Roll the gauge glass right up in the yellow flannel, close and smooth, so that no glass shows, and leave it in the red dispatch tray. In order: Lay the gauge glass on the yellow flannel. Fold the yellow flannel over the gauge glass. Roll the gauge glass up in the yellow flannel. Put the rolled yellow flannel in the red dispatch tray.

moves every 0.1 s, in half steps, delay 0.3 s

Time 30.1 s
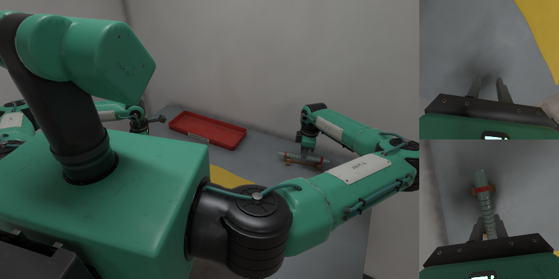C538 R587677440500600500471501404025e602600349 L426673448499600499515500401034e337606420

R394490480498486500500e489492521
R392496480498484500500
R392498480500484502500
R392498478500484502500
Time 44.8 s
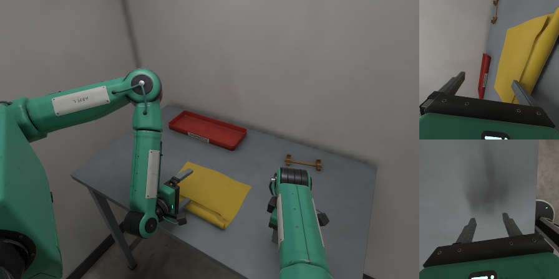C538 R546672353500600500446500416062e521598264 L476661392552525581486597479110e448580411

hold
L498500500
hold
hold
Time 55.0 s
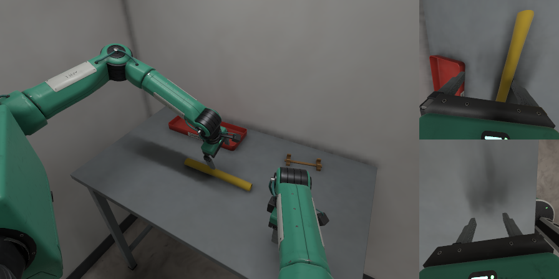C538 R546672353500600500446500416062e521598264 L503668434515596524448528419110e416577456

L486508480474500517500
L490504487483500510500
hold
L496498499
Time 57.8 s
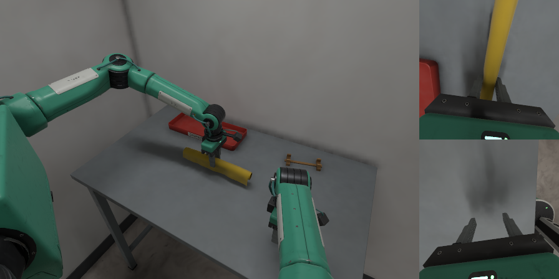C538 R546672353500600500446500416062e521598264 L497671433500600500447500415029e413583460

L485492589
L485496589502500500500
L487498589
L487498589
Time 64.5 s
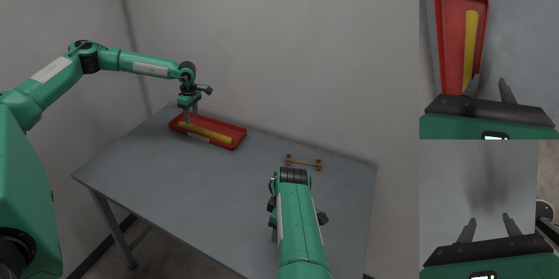C538 R545672353500600500446500416062e521598264 L473653480500600500447500415046e382576474

hold
hold
hold
hold
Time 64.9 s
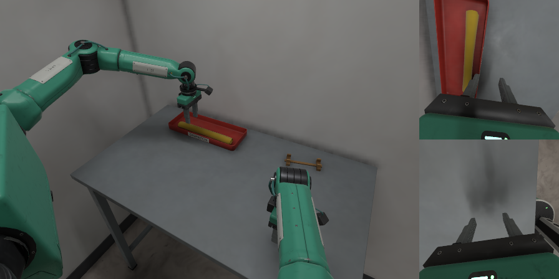C538 R546672353500600500446500416062e521598264 L473653480500600500447500415046e382576474

hold
hold
hold
hold
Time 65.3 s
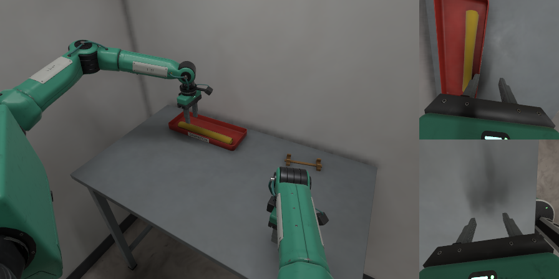C538 R545672353500600500446500416062e521598264 L473653480500600500447500415046e382576474

done
